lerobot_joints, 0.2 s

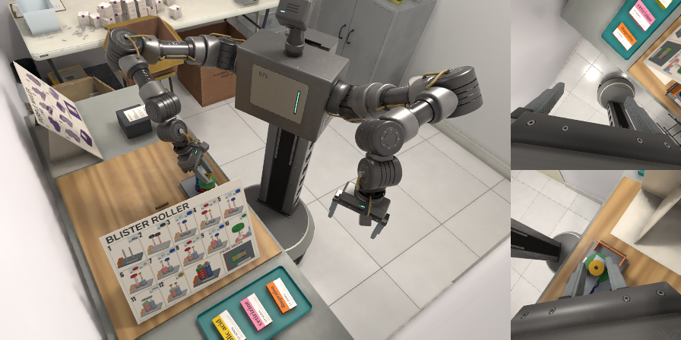R joints 110 31 -118 116 -38 21 -109, 445 -88 151, -17 49 -86, 95 33 0, 36. L joints -29 140 31 103 -69 39 137, 479 414 316, 0 0 -100, 0 -100 0, 110. Torso joints 734. Base. Camera 1083 397 1090, -60 -28 -75, -50 86 8
{"right_j1.pos": 110.0, "right_j2.pos": 30.9, "right_j3.pos": -117.9, "right_j4.pos": 115.7, "right_j5.pos": -37.9, "right_j6.pos": 20.6, "right_j7.pos": -109.4, "right_grip.pos": 32, "left_j1.pos": -29.2, "left_j2.pos": 140.2, "left_j3.pos": 31.4, "left_j4.pos": 103.2, "left_j5.pos": -69.3, "left_j6.pos": 38.7, "left_j7.pos": 137.2, "left_grip.pos": 100, "t1.pos": 733.8, "forward.pos": 0.0, "left.pos": 0.0, "turn_left.pos": 0.0}

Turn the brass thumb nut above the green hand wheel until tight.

{"right_j1.pos": 113.7, "right_j2.pos": 25.0, "right_j3.pos": -118.4, "right_j4.pos": 116.4, "right_j5.pos": -43.4, "right_j6.pos": 18.4, "right_j7.pos": -104.9, "right_grip.pos": 32, "left_j1.pos": -29.2, "left_j2.pos": 140.2, "left_j3.pos": 31.4, "left_j4.pos": 103.2, "left_j5.pos": -69.3, "left_j6.pos": 38.7, "left_j7.pos": 137.1, "left_grip.pos": 100, "t1.pos": 733.8, "forward.pos": 0.0, "left.pos": 0.0, "turn_left.pos": 0.0}
